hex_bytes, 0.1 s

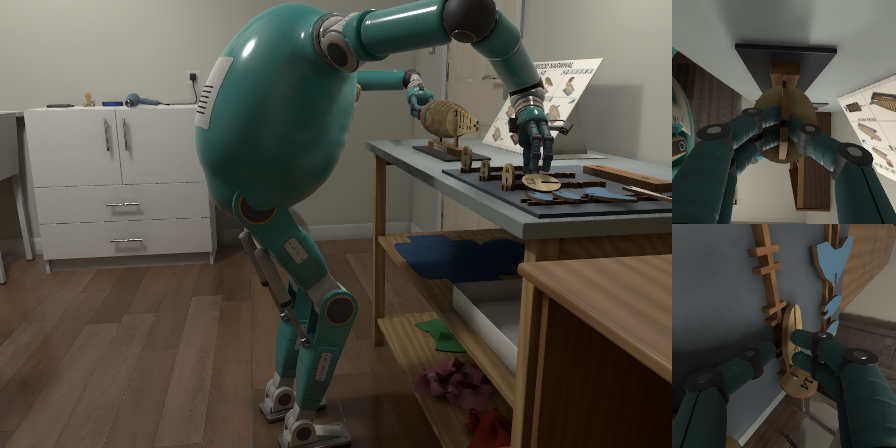R 394 174 1126, -10 65 -75, 2 -76 -65, 13, tips 0 -16 145, 12 14 147, -12 14 147. L 297 112 1897, 14 46 -88, 99 -1 15, 0, tips 0 9 145, 12 -8 146, -12 -8 146. Base. Camera 1017, 0 24 97, 100 1 0

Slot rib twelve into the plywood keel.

7FF80481E80D7FB80EE48800800800800800800800800800800800800800800800FFF800800800800800800800800800800800800
